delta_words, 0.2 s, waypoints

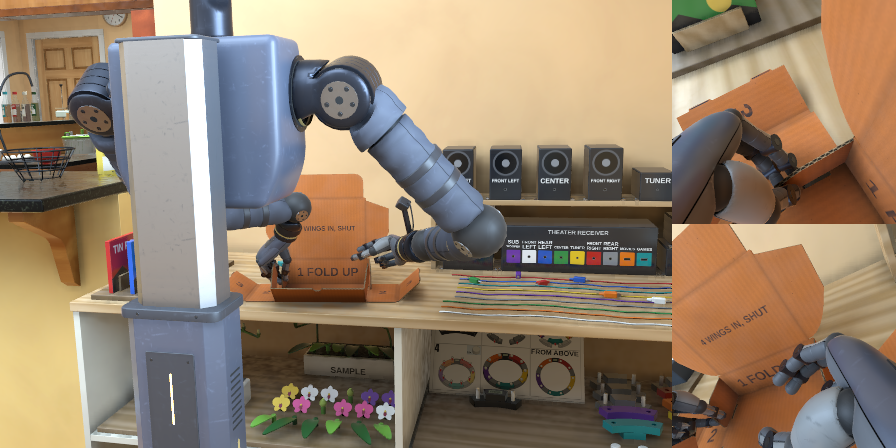R 48 365 1666, -89 35 31, 33 0 95, 39, tips 15 19 124, 24 74 125, 6 74 125, -10 40 66, -21 39 59. L -152 442 1767, 25 92 30, 96 -20 -19, 0, tips 14 -38 123, 24 -51 124, 5 -51 124, -10 -43 56, -22 -42 51. Base. Camera 479, 0 17 99, 100 3 0

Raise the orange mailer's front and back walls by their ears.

R left 6 up 1 near 1 tipaway 14 ccw 5 tipleft 6 close 1t500500500i500500500m500500500r500500500l500501498 L right 1 down 3 tipnear 1t503470486i497510495m500512493r500500500l500500500 B500500500
